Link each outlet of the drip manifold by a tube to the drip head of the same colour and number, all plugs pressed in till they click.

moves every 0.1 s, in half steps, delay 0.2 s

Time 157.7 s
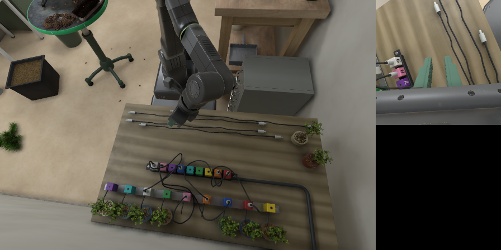C565 R471655329448585502537521591020e476587414

R441520527532472525500
R454526518519482516500
R471526510505494506500
R486518505
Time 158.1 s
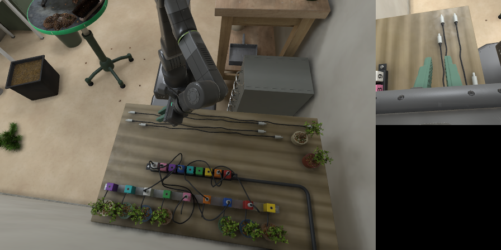C565 R459658335431572508513501599020e475587414

R496506502500500500500
hold
hold
hold
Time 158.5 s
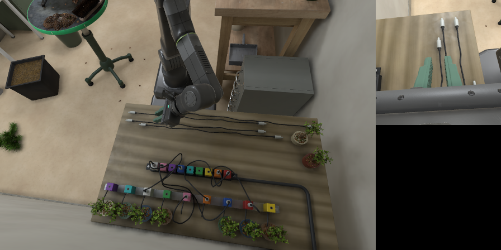C565 R456661336430571508512500599020e475587413

hold
R500500500
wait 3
R484512503
R465528505
R445544507
R435554509
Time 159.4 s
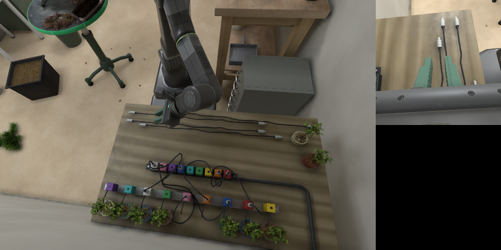C565 R456663336430571508512500599020e475587413

R437558509
R447556508500498502500
R465546505
R484532501500500500500
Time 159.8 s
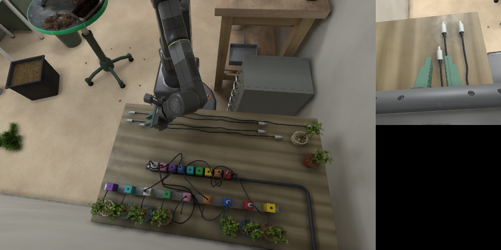C565 R443674337430571508512500599020e472588411

R494518497
R499506494
R500506496
R500512500
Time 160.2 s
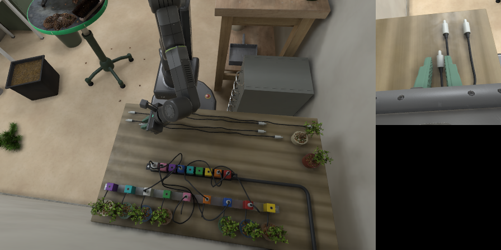C565 R438681338430571508512500599020e472589407

R500510502
hold
hold
R500502502500500500480
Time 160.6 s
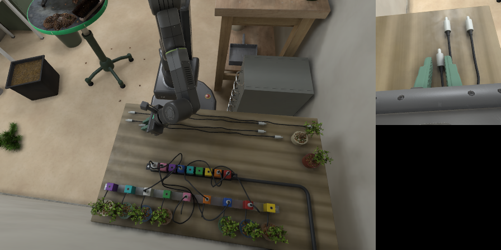C565 R438683337430571508512500599019e472589406

hold
hold
hold
R500500502
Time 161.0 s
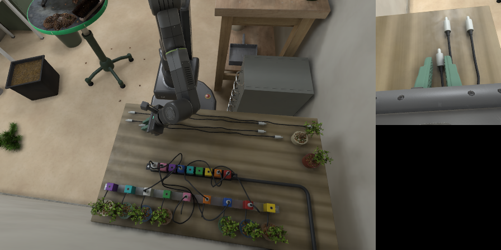C565 R438683337429570508511500599011e472589406

R500482502498502498500
R500456502494504496500
R498434502485514487500
R498422502472526478500
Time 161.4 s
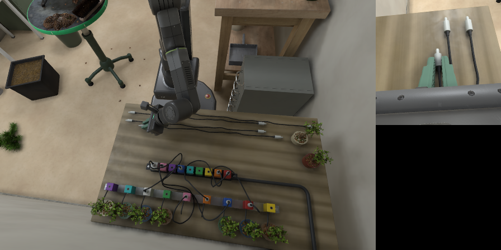C565 R438683337429570508512500599010e472589407

R502422500464532471500
R506428497463534469500
R515440487461536469500
R526450478460536471500
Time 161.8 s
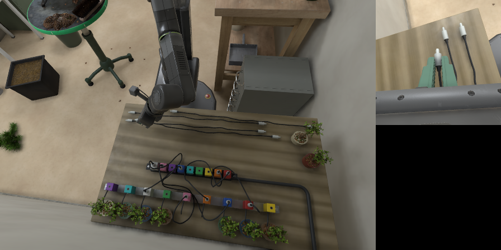C565 R438667337442582504529515594010e467586419

R541464465463534469500
R554476454463534469500
R565488445461536469500
R571494440461536469500
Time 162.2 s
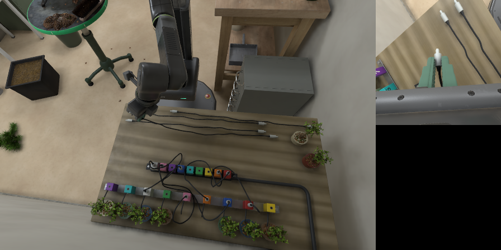C565 R444656332462592491558531576010e465584427

R574496436461534469500
R576496436461534469500
R576496436459534468500
R576496436459534468500
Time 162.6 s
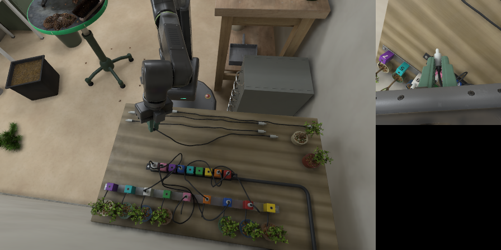C565 R457654321477594475580533551010e466584426

R574498438461534469500
R574498436461534469500
R572504436461534469500
R568514436462532471500
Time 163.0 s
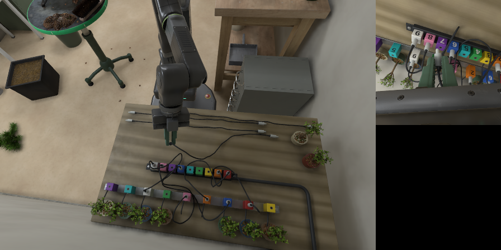C565 R475653305489585449597521514010e468585424

R547536448474520480500
R519558465489508491500
R504558482496502498500
R499544494
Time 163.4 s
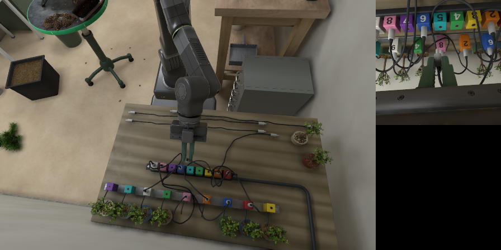C565 R488655292491573432599503490010e473586416

R498524502
hold
R500500502
hold
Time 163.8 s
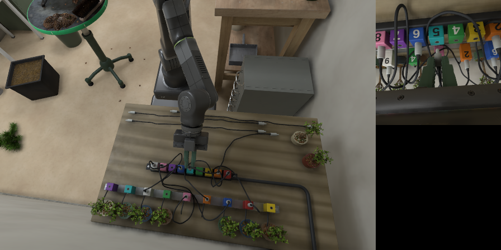C565 R489666289492571430599500488010e475588411

hold
R498508502
R498518502
R498518500
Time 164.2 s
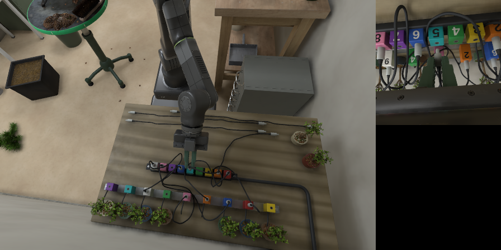C565 R489666289492571430599500488010e475588411

R500512500
R500510502
R498510502
hold
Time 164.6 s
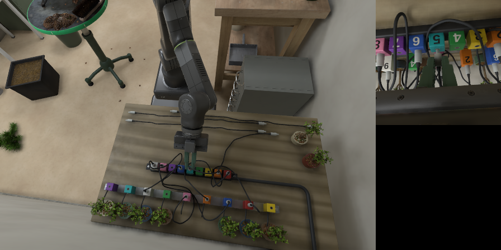C565 R489669288492571430599500488010e475588410

hold
R498512500
R498520500
R498526500
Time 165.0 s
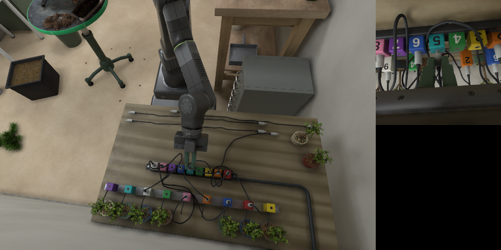C565 R489670288492570429599500488010e475589410

R498532500
R498540498
R498542498
R498540498
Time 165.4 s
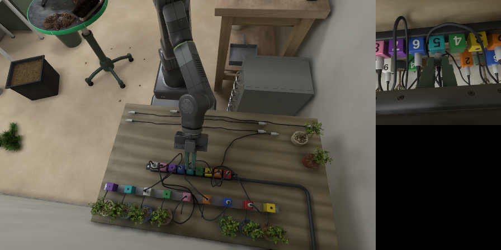C565 R489671289492569428599500488010e475589409

R498542498
hold
R498540498
R498528498
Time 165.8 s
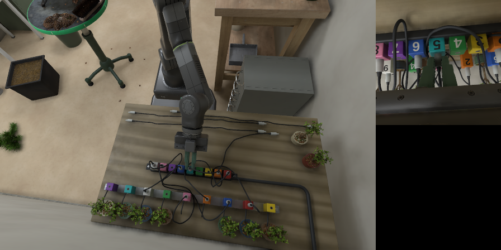C565 R489672289492568427599500489010e475589408

R498514500
R498502500
R500494500
R500492500
